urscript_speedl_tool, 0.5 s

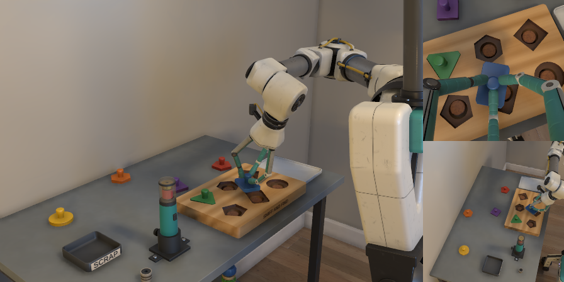R 96 551 1171, -24 89 40, 97 24 5, 15, tips 0 -15 199, 12 8 199, -11 7 199. Base. Camera 1425, 0 36 93, 100 0 0

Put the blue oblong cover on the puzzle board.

speedl(in_tool([-0.014, 0.033, 0.023, -0.03, 0.03, 0.09]), a=5)
rq_move(254)
set_thumb([0.000, 0.000, 0.000])
set_index([0.000, 0.000, 0.000])
set_middle([0.000, 0.000, 0.000])
set_base([0.000, 0.000, 0.000])
